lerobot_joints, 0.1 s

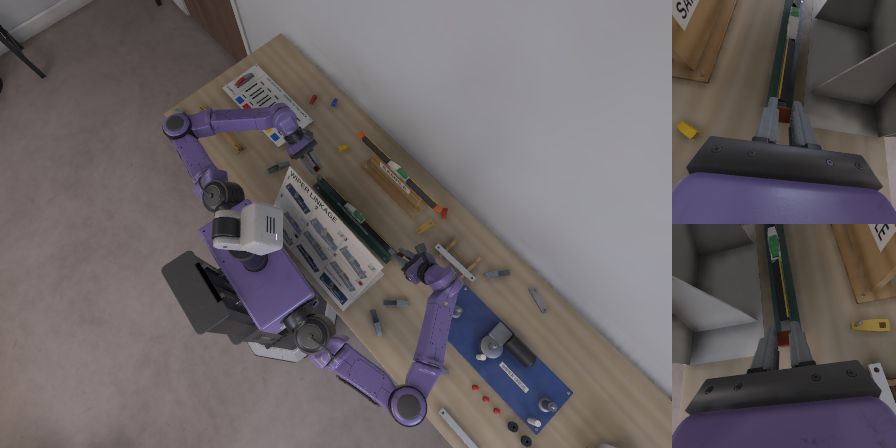R joints 103 78 76 115 113 79 -91, 428 -194 891, -8 72 -69, 99 10 -1, 19. L joints 118 96 63 129 107 75 -80, 384 224 887, 7 -73 -68, -99 -11 1, 19. Torso joints 614. Base. Camera 107 -314 2102, 17 26 -95, 81 -58 -1
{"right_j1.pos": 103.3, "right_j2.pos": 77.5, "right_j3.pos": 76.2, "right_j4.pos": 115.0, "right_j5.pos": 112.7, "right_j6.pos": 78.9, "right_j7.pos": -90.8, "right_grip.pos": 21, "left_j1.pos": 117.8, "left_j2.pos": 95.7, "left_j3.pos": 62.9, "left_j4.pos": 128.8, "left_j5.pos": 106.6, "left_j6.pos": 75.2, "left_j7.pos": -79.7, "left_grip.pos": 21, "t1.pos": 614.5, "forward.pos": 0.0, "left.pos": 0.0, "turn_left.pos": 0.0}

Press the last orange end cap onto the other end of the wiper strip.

{"right_j1.pos": 103.4, "right_j2.pos": 77.5, "right_j3.pos": 76.3, "right_j4.pos": 115.1, "right_j5.pos": 112.7, "right_j6.pos": 78.8, "right_j7.pos": -90.7, "right_grip.pos": 0, "left_j1.pos": 117.0, "left_j2.pos": 93.3, "left_j3.pos": 61.3, "left_j4.pos": 129.7, "left_j5.pos": 106.9, "left_j6.pos": 70.6, "left_j7.pos": -77.6, "left_grip.pos": 0, "t1.pos": 614.5, "forward.pos": 0.0, "left.pos": 0.0, "turn_left.pos": 0.0}
